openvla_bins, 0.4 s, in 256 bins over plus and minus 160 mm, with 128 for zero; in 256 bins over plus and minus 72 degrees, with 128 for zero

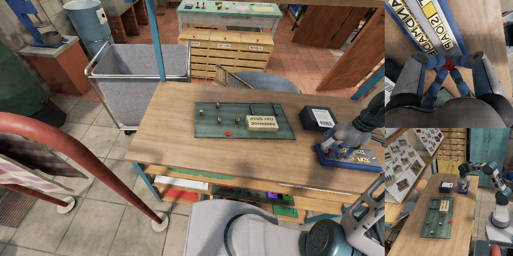R 592 91 677, 0 61 79, -99 10 -8, 20, tips 0 -23 157, 23 0 157, 0 16 157, -16 0 157. Base. Camera 651, 0 -61 -79

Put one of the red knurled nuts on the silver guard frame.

128 130 130 128 128 128 8 128 128 128 128 128 128 128 128 127 128 128 128 128 128 128
